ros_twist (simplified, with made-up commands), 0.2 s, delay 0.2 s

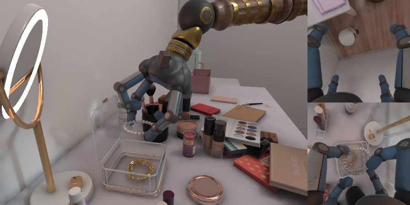R 812 -453 145, 48 26 -84, 47 -88 0, 73, tips 0 -47 179, 34 0 132, 0 45 180, -34 0 132. L 569 368 398, 4 -3 -100, -99 -13 -4, 195, tips 0 110 179, 110 0 179, 0 -110 179, -110 0 179. Camera 799 -27 355, -4 -94 -34, -100 5 -1

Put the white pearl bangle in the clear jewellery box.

right_twist: {linear: {x: 0.012, y: -0.002, z: -0.043}, angular: {x: -0.13, y: 0.26, z: -0.01}}
right_gripper: {position: 0.058}
right_thumb: {thumb_x: 0.000, thumb_y: 0.000, thumb_z: 0.000}
right_index: {index_x: 0.000, index_y: 0.000, index_z: 0.000}
right_middle: {middle_x: 0.000, middle_y: 0.000, middle_z: 0.000}
right_ring: {ring_x: 0.000, ring_y: 0.000, ring_z: 0.000}
left_twist: {linear: {x: 0.000, y: 0.000, z: 0.000}, angular: {x: 0.00, y: 0.00, z: 0.00}}
left_gripper: {position: 0.195}
left_thumb: {thumb_x: 0.000, thumb_y: 0.000, thumb_z: 0.000}
left_index: {index_x: 0.000, index_y: 0.000, index_z: 0.000}
left_middle: {middle_x: 0.000, middle_y: 0.000, middle_z: 0.000}
left_ring: {ring_x: 0.000, ring_y: 0.000, ring_z: 0.000}
